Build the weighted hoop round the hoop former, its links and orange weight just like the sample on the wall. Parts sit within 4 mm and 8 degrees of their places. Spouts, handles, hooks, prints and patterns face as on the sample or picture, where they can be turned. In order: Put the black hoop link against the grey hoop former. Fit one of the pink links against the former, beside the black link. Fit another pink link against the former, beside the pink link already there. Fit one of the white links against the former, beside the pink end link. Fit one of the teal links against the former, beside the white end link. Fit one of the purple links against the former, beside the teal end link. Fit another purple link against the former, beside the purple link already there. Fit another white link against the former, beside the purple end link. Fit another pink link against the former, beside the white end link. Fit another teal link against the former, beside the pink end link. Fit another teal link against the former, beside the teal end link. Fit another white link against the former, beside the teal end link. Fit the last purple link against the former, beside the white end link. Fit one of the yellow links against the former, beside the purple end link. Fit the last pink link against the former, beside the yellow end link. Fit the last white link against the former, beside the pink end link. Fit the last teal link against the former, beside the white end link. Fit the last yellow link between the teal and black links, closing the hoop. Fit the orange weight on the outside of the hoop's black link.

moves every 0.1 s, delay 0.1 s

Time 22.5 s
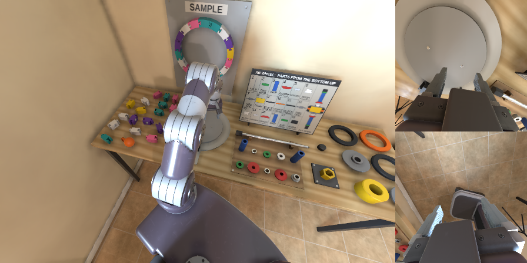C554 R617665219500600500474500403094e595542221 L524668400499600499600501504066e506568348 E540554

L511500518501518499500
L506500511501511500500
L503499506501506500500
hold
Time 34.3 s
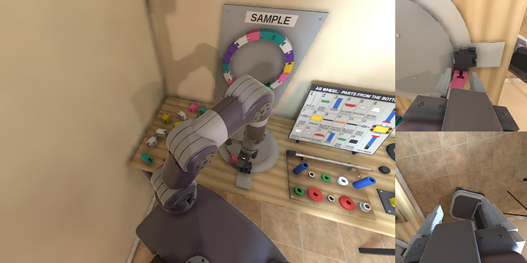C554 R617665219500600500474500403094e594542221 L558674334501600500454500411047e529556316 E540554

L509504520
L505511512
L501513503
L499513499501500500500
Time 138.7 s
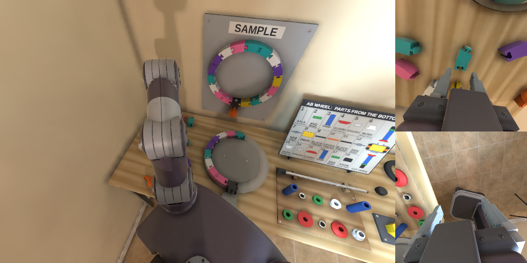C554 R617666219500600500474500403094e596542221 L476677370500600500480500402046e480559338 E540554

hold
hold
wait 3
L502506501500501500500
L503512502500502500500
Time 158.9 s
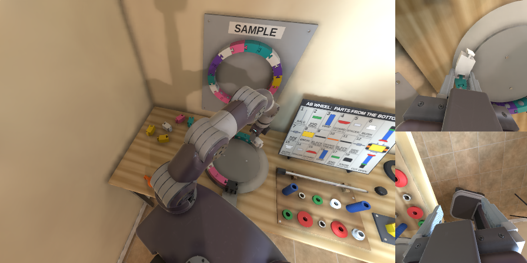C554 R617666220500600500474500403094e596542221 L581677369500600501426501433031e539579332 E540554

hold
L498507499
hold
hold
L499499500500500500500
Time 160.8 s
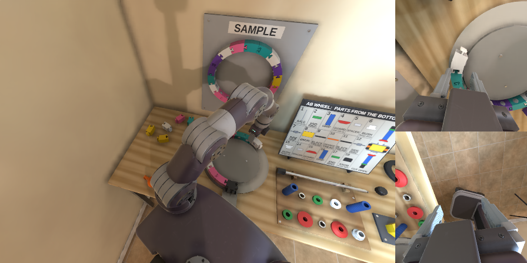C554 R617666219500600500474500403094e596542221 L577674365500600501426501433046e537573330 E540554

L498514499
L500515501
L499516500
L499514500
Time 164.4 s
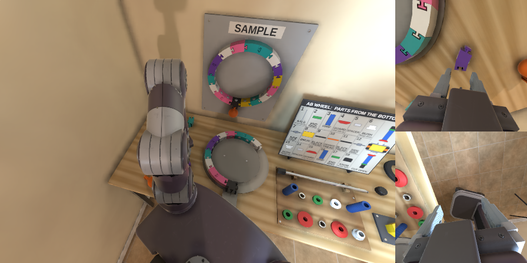C554 R617666219500600500474500403094e596542221 L485677342500600500413500450046e485553327 E540554

L502516500
Re501500500 L501516500e501515506
L500513499e500512503
Re500500500 L500509499e500509500
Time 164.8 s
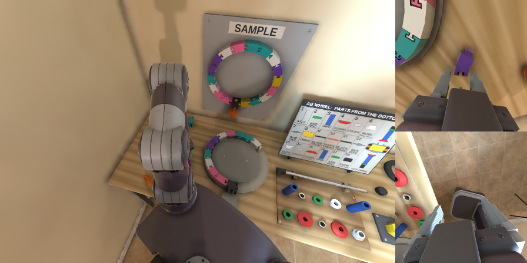C554 R617665219500600500474500403094e596542221 L486684342500600500413500450046e486559330 E540554

hold
hold
hold
L499500500500500500460
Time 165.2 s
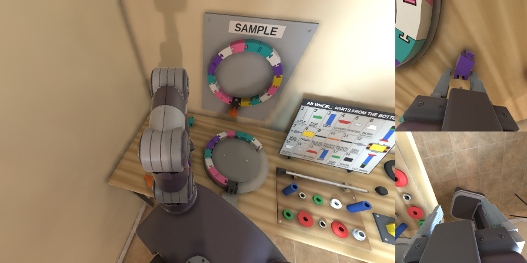C554 R617665219500600500474500403094e596541221 L486685342500600500413500450046e486560330 E540554

L499500500500500500460
L500500500500500500468
hold
hold
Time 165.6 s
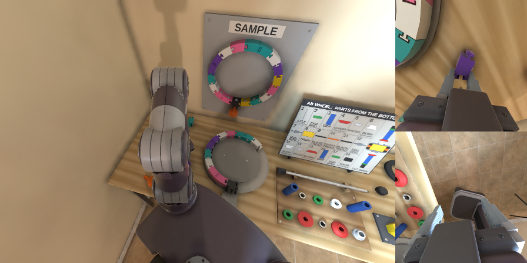C554 R617665219500600500474500403094e596541221 L486685342500600500413500450032e486560330 E540554

hold
L500495500
Re501500500 L500487500e500488497
L500478500
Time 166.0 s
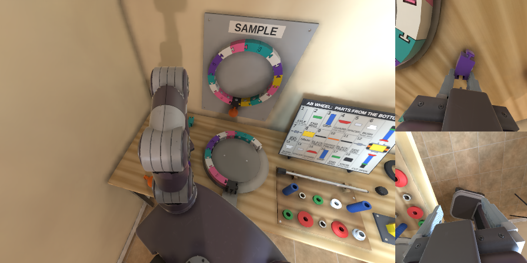C554 R617665219500600500474500403094e596541221 L486684342500600500413500450032e486557329 E540554

L501472500
L507472501
L516476502
L529482504499502500500
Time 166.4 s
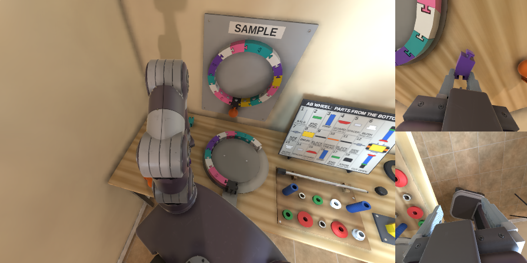C554 R617666219500600500474500403094e597542221 L487674342500600501413500450032e487551323 E540554

L541489506
L551494508500502499500
L558498509500502498500
L562500508500503498500
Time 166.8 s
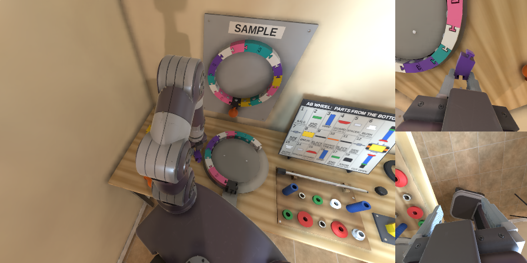C554 R617666219500600500474500403094e596542221 L506669345499600500412499452032e500548320 E540554

L564500508500503499500
L564500508499503499500
L563500508499503498500
L563500508500502498500
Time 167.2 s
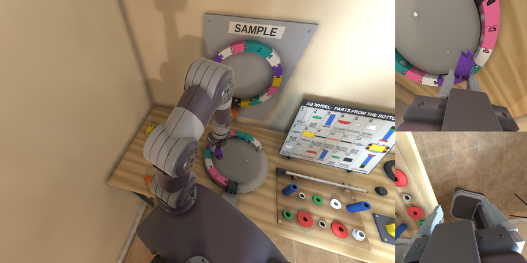C554 R617666219500600500474500403094e596542221 L529669348498600500410498456032e511551321 E540554

L563500509500502498500
L563500509500503498500
L563500508500503498500
L560501508500502499500
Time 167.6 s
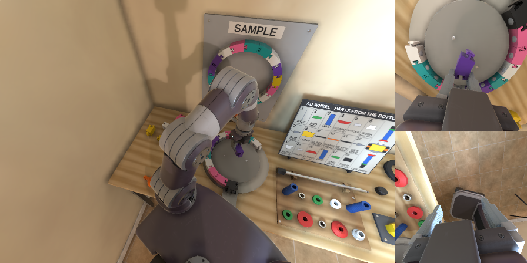C554 R617666219500600500474500403094e596542221 L559669352499600500408499460032e528560323 E540554

L556502508500502499500
L549504507500502499500
L540506505500502498500
L528508504
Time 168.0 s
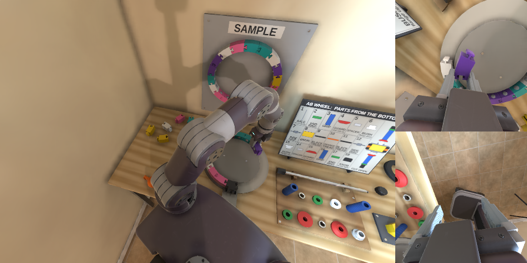C554 R617666219500600500474500403094e596542221 L581670355498600500407499462032e539571324 E540554

L517508503500501499500
L509506501
hold
L500500500
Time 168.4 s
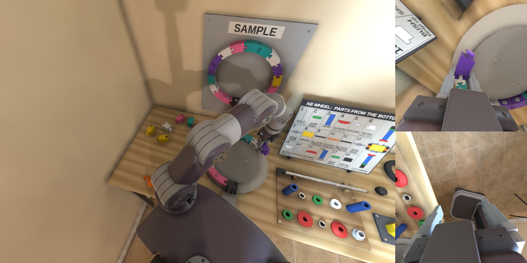C554 R617666219500600500474500403094e596542221 L588673356499600500407499463032e542575325 E540554

hold
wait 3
L498499501
hold
hold
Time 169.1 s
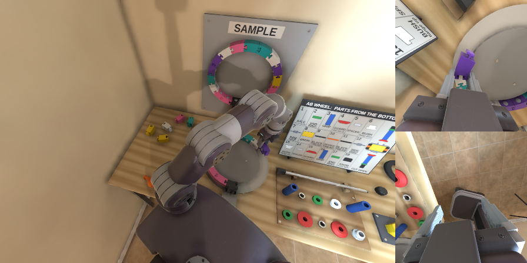C554 R617666219500600500474500403094e596542221 L588673357500600500407500463032e542575325 E540554

hold
L499500501500499500500
L499501502500498500500
L499501502
L499501502500499499500
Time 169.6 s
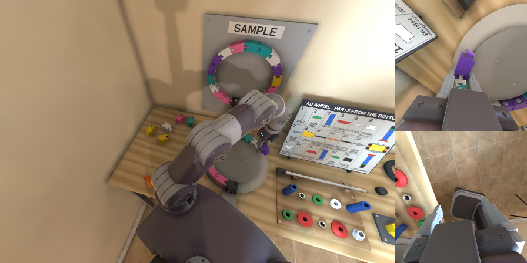C554 R617666219500600500474500403094e596542221 L588674357499600500408499462032e542576325 E540554

L499502501
L499502500
L499503500
L499503500
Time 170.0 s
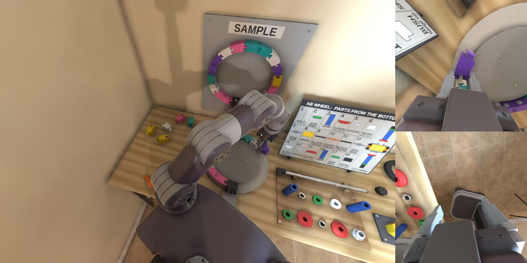C554 R617666219500600500474500403094e596542221 L588675358500600500408500461032e543577326 E540554

hold
hold
hold
L499501500
L499503501
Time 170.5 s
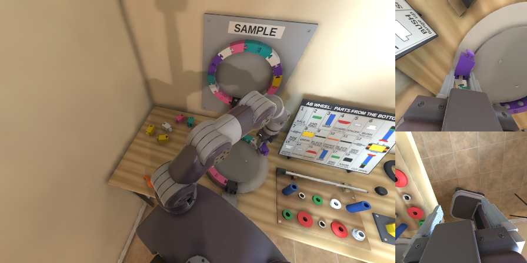C554 R617666219500600500474500403094e596542221 L588676358500600500408500461032e543578326 E540554

L498509500
L498514500
L498513500
hold
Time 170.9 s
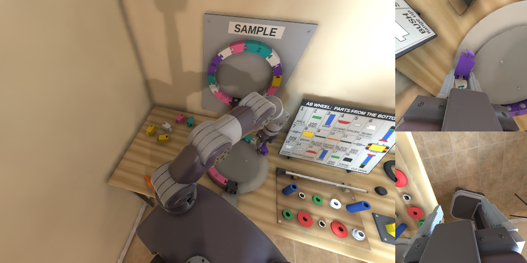C554 R617666220500600500474500403094e596542221 L588679358500600500408500461032e544580327 E540554

hold
hold
L499499500
hold
hold
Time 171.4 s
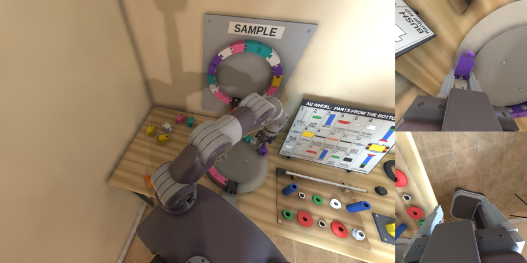C554 R617666219500600500474500403094e596542221 L588679358500600500408500461032e544580327 E540554

hold
hold
L499500500500500500515
hold
hold
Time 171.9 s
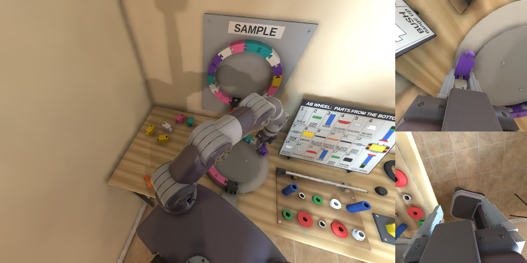C554 R617666219500600500474500403094e596542221 L588679358500600500408500461047e544580327 E540554

hold
L498495500
L498484500
L495478497
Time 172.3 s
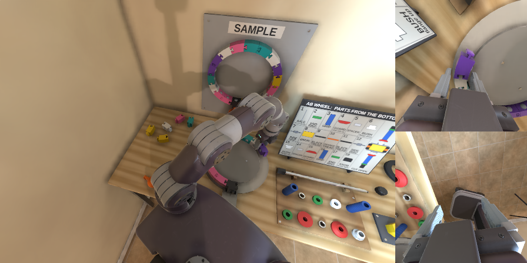C554 R617666219500600500474500403094e596542221 L588677358500600500408500461047e543578326 E540554

L485487492
L479501489
L484509492
L493512497
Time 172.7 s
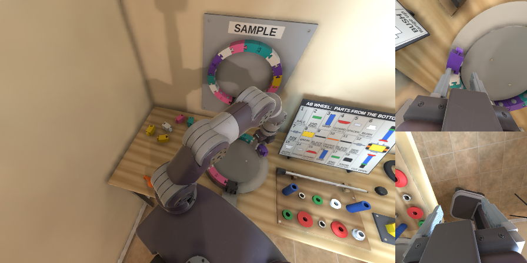C554 R617666219500600500474500403094e596542221 L582676355500600500408500461047e540573325 E540554

L499514500
L500516500
L499517500500500501500
L498514500
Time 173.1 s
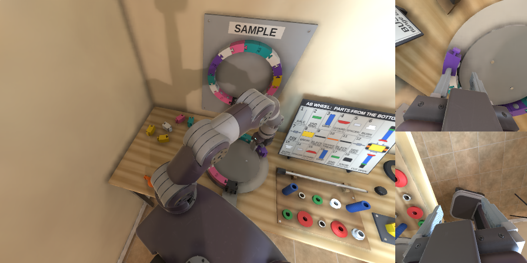C554 R617666220500600500474500403094e597542222 L582680355501600500408501461046e541576326 E540554

L499511500
L499509500
L499510500
L499508500
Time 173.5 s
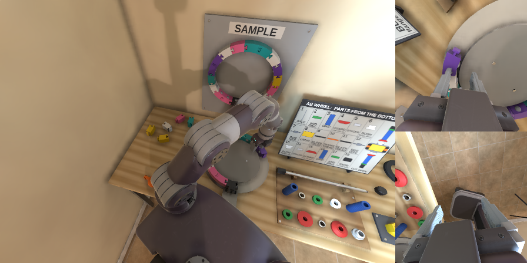C554 R617666220500600501474501403094e597542222 L583681355501600501408501461046e542577326 E540554

L499500500
L496492501499499502500
L489488503500495501500
L479486505500490500500
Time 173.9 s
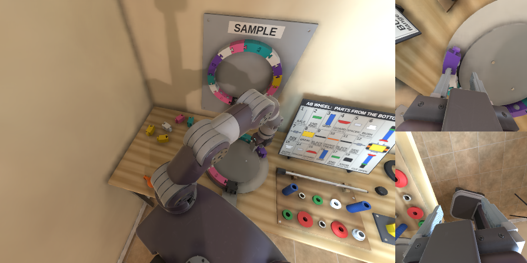C554 R617666219500600500474500403094e596542221 L580679355500600500409500459047e539574325 E540554

L465487508500484500500
L454487513500478500500
L443491516499472500500
L435494518499468501500
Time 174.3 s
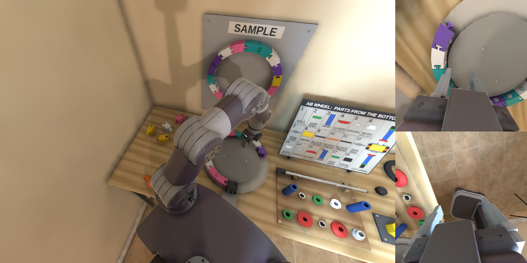C554 R617666219500600500474500403094e596542221 L562674360501600500426501433047e529565328 E540554

L432496518500467501500
L431497518500467501500
L431498519500466501500
L432499519500466501500
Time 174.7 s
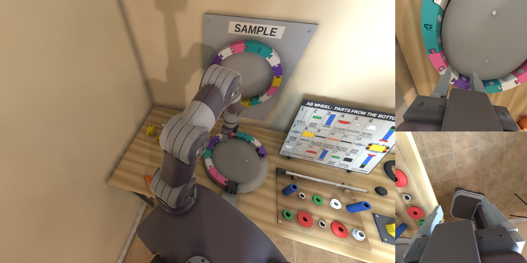C554 R617666219500600500474500403094e596542221 L534673368501600500466500406047e513560333 E540554

L432500518500467501500
L431500518500467501500
L431499519500467501500
L431499518500467501500
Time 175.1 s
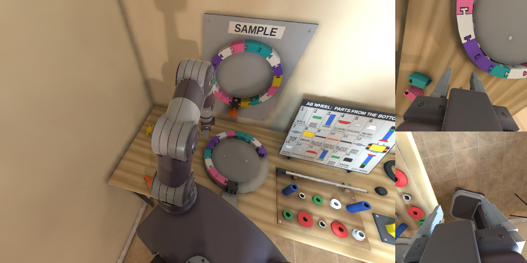C554 R617666219500600500474500403094e596542221 L506673376501600500514500401047e497559338 E540554

L432500518500467501500
L432500519500466501500
L431499519500466501500
L431499519501467501500
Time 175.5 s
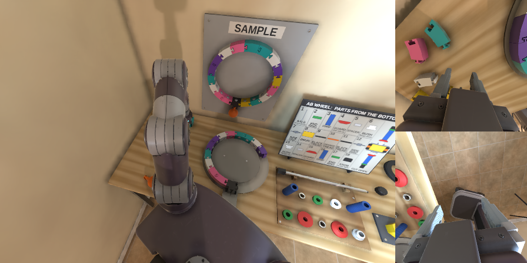C554 R617666219500600500474500403094e596542221 L481673382501600499555499416047e485560341 E540554

L432500518500467502500
L433500518500467501500
L436501517500469501500
L442502515500472501500
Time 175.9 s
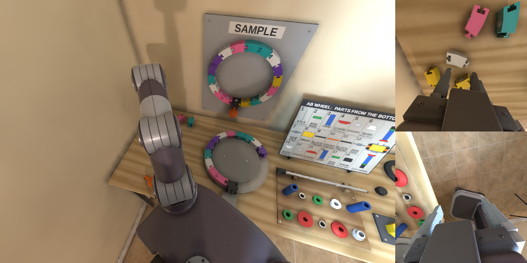C554 R617665219500600500474500403094e597542221 L450673391501600500590499456047e465568345 E540554

L453504512501477501500
L465506509501483501500
L477507506500489501500
L486506504500493501500
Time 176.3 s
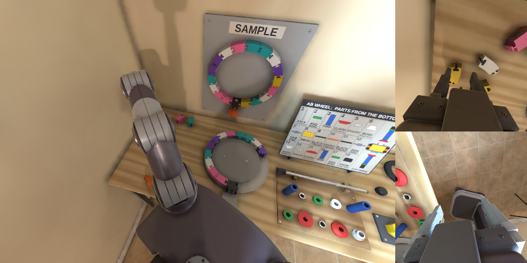C554 R617665219500600500474500403094e597542221 L435676395501600499598499481047e457575347 E540554

hold
hold
hold
hold
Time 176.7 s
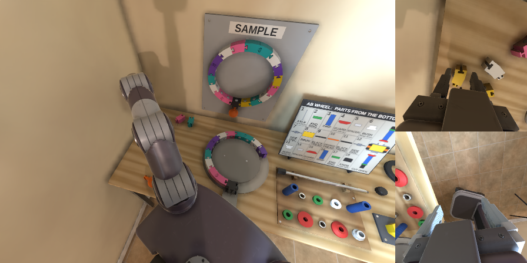C554 R617665219500600500474500403094e597542221 L433677396500600500599500484047e456576347 E540554

hold
hold
L501499499
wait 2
L501505499
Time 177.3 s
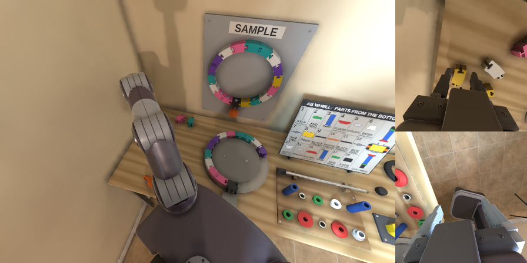C554 R617665219500600500474500403094e597542221 L433677395500600500599500483047e456576347 E540554

L500511499
L500514499
L500514499
L500512499
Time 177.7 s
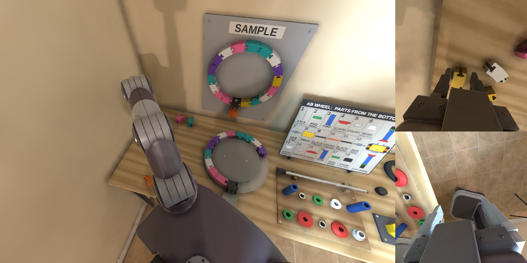C554 R617665219500600500474500403094e597542221 L433682395500600500599500483047e456580348 E540554

L500509499
L501504499
hold
hold
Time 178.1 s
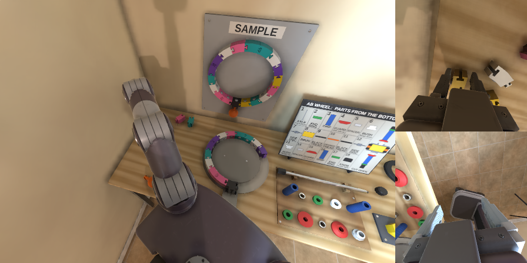C554 R617665219500600500474500403094e597542221 L433685395500600500599500483047e455581349 E540554

hold
L500499499500500500460
L500499500500500500460
L500499500500500500468
hold
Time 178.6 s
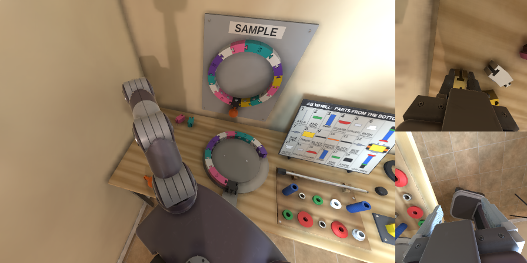C554 R617665219500600500474500403094e597542221 L433685395500600500599500483032e455582349 E540554

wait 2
L500494499
L500486499
L501478499
L502472499
